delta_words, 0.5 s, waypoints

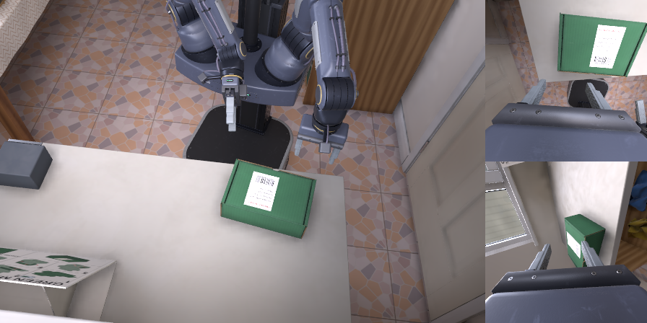R 14 866 727, 2 38 -93, 10 92 38, 60. L 232 825 597, 0 100 0, -96 0 27, 80. Base. Camera 1790, 4 82 57, 100 -5 0

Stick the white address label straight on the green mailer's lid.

done
